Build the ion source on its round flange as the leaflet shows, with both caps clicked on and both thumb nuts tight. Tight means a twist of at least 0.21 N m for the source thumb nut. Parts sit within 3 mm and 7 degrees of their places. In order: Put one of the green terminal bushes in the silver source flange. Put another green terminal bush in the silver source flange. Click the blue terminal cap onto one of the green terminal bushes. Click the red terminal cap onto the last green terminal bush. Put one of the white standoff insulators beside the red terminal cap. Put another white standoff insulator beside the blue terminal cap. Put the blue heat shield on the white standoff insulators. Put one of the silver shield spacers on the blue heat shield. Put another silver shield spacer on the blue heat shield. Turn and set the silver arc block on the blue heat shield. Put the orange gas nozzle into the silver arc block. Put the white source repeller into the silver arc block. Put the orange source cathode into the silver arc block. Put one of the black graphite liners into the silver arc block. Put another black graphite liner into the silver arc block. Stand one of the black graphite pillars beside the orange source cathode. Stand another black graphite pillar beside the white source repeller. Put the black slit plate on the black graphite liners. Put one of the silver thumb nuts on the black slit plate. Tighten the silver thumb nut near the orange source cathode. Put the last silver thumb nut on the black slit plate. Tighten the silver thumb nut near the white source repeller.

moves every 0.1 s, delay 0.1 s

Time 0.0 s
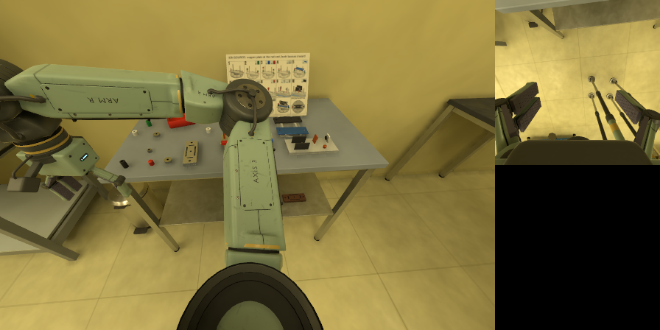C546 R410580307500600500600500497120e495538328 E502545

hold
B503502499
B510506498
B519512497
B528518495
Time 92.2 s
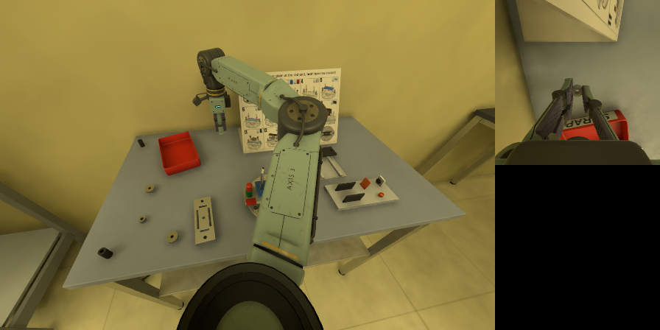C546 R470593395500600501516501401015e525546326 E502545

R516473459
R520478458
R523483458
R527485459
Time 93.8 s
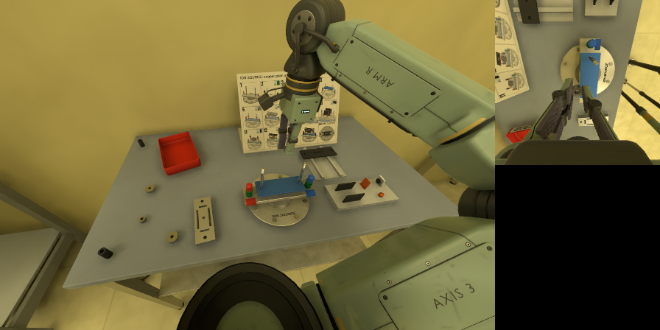C546 R526566334500600501516501401015e577538269 E502545

R527507485e505497467
R515509491e502496478
R506507497e501499491
R501504500
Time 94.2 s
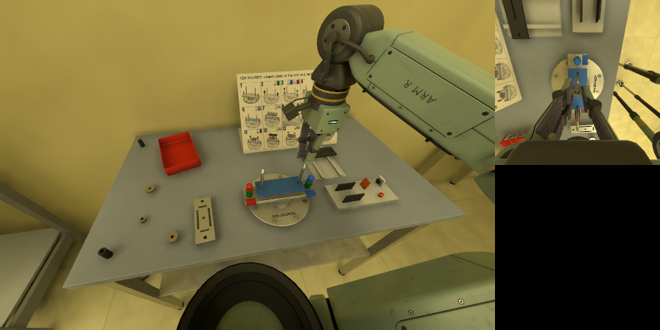C546 R536569328500600500516500401015e580538256 E502545

hold
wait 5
R500501500
R500502500500500499500
R500504500
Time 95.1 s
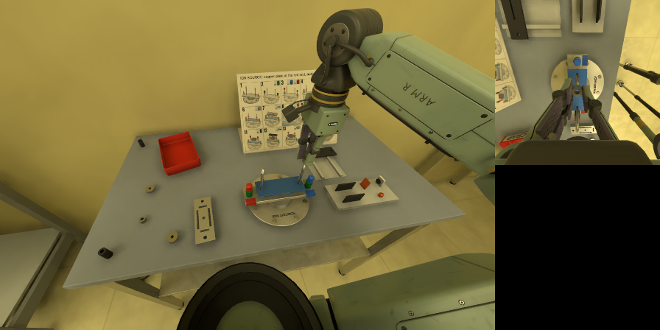C546 R536569328500600500516500401015e580538255 E502545

R500505500
R500507500
R500509500
R500509500
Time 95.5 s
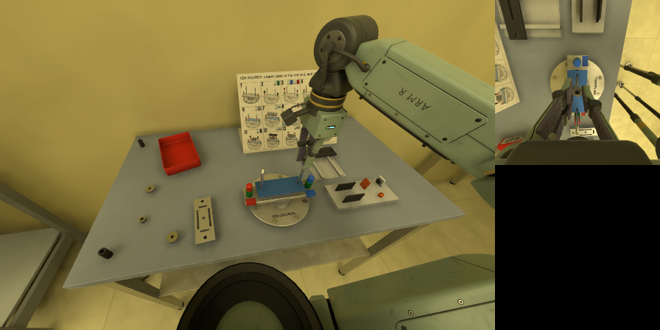C546 R536572328501600500516500401015e581539255 E502545

R500507500
R500506500
R500505500
hold
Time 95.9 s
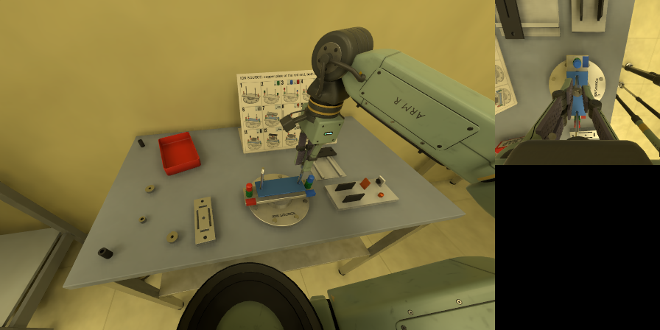C546 R536575328501600500516500401015e581541255 E502545

hold
hold
R500510500
R500520500
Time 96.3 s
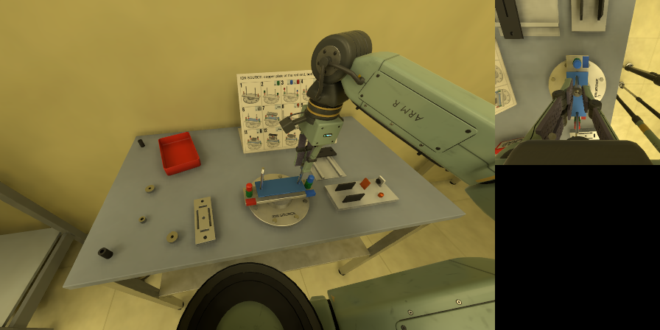C546 R536576328501600500516500401015e581541255 E502545

R500527500
R500529500
R500524500
R500516500
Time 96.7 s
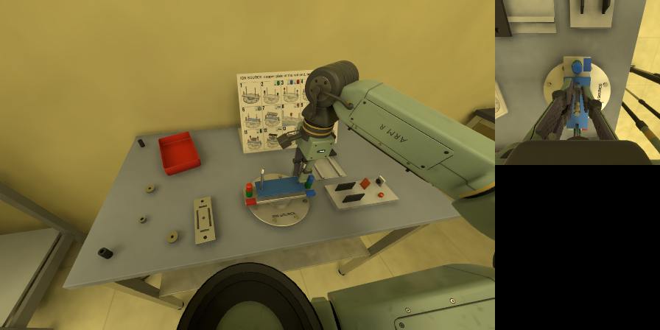C546 R536588328501600500516500401015e583546255 E502545

R500511500
R500508500
R500505500
hold
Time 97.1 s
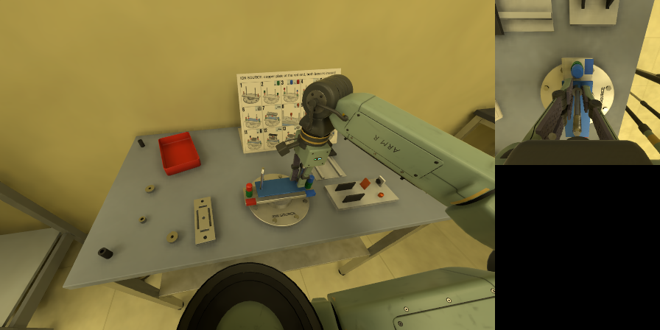C546 R536592328501600500516500401015e584549255 E502545

hold
R500500500500500500514
hold
hold
hold
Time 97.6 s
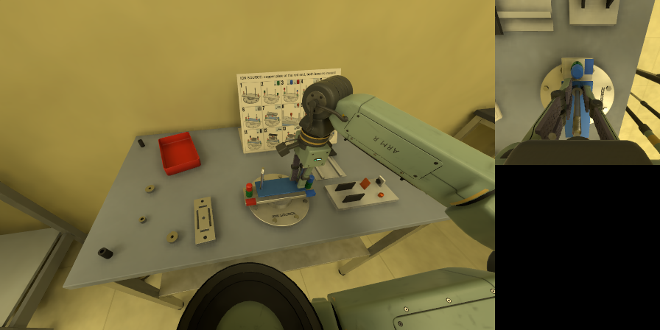C546 R536592328501600500516500401021e584549255 E502545

hold
hold
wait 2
R500491500
R500480500500500500506
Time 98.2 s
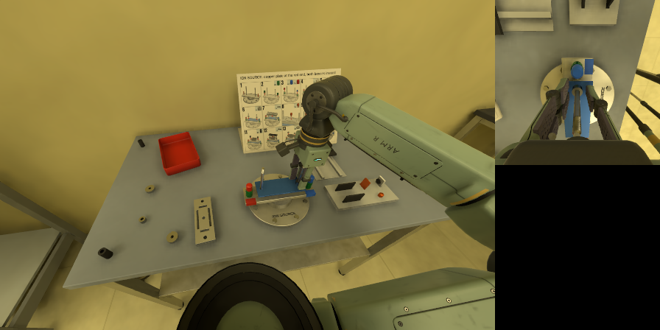C546 R536592328501600500516500401029e584549255 E502545

R497466499
R495456499e491475503
R489451498
R482454497500501500500
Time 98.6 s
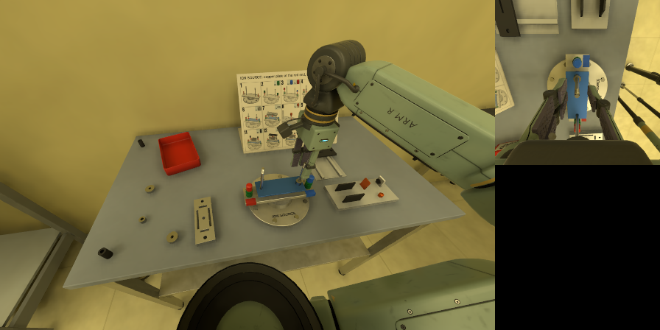C546 R534576328501600500516500401035e582542255 E502545

R469467494499503500500e489481516
R457483492499504500500e491490523
R450494491500504500500e490492525
R449500491500504501500e490497530
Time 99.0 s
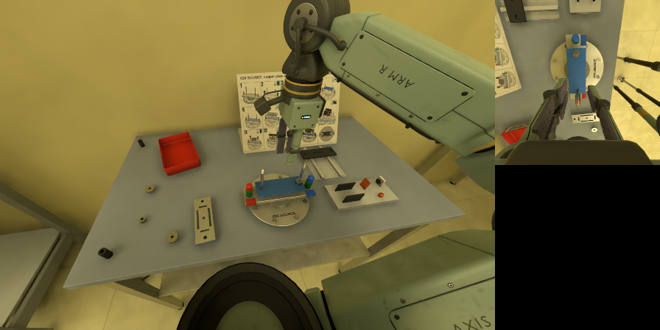C546 R519564325501600500512500401035e577534262 E502545

R449502490499504501500e488493530
R449504491499504501500
R449510491500504501500e482490529
R451515491500504501500e482500536
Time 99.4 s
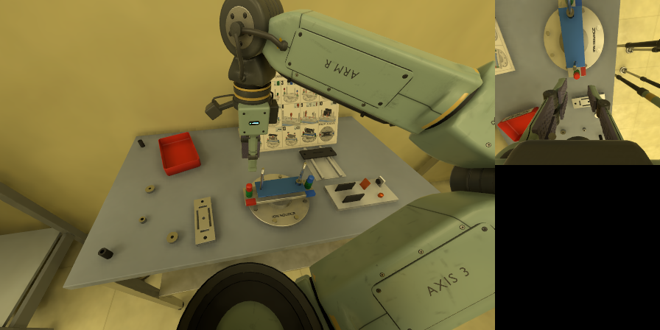C546 R497565321501600500506500400035e571529274 E502545

R451519491500504501500e480507543
R452520491500504501500e477510546
R452520491500504501500e473510546
R452520491500503501500e468511546
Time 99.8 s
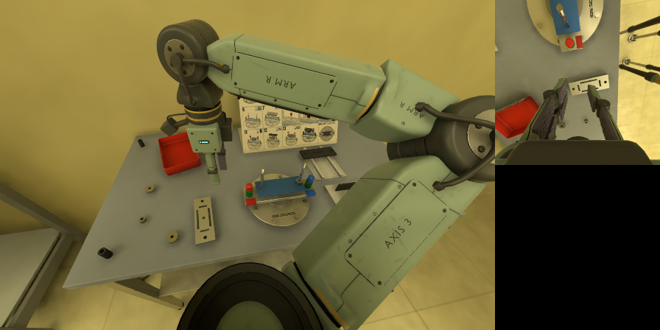C546 R476573317501600500500500400035e562530291 E502545

R452520491500503501500e464513545
R451521491500504501500e460511541
R452521491500504501500e457511537
R452520491500504501500e455511534
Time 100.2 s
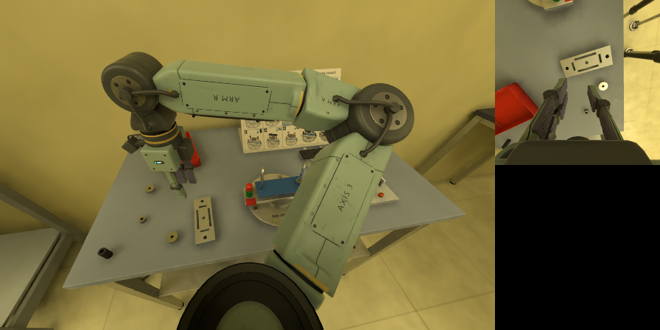C546 R455582313501600500495500400035e546534310 E502545

R453519492500504501500e453514531
R452520492500504501500e451515528
R453522492500503501500e453509520
R455523492500503501500e455503513
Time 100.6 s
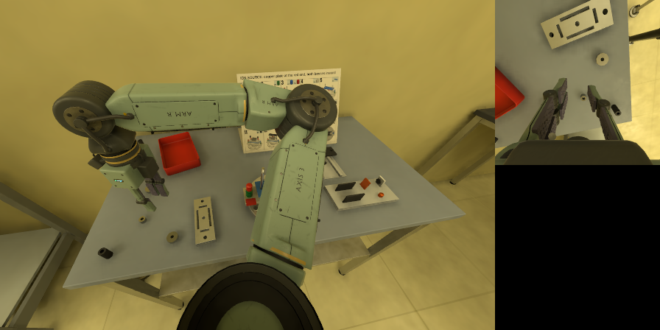C546 R434591309501600499489500401035e525540324 E502545

R465523494501503501500e465504509
R476523496501502501500e476505506
R487518498e489506504
R496510500
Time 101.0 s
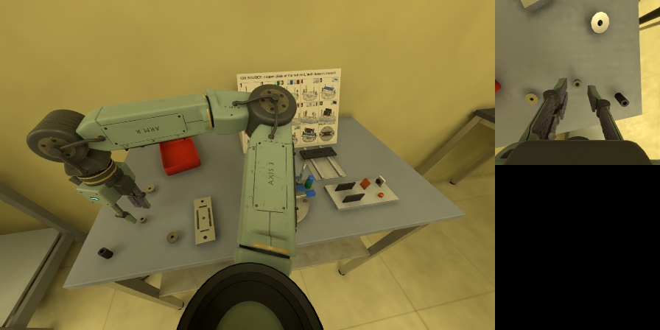C546 R420601307501600500486500401035e508541328 E502545

hold
hold
R500500501
hold
hold
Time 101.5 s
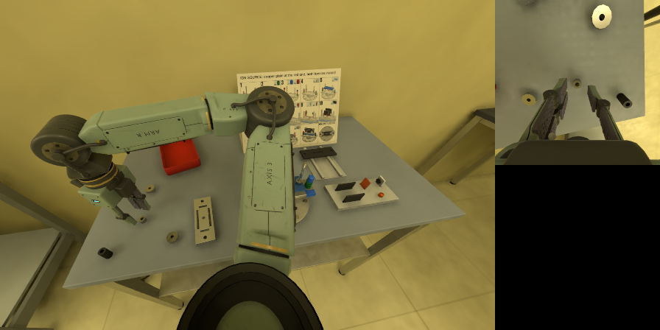C546 R420602307500600500486500401035e507542329 E502545

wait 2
R500509500
R500517500
R500518500
R500515500
